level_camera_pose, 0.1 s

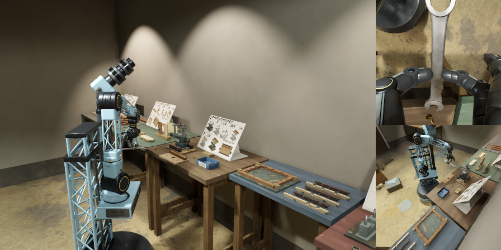R -450 667 2033, -11 99 6, -59 -12 80, 14, tips 0 -22 159, 30 95 176, 0 16 161, -30 95 176. Base. Camera 1564, 0 23 97, 100 1 0
R388667758489599506441488580014t500500500i500500500m500500500r500500500 B500500500

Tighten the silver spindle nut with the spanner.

R402659751490599507441489580000t500516489i500501500m500478486
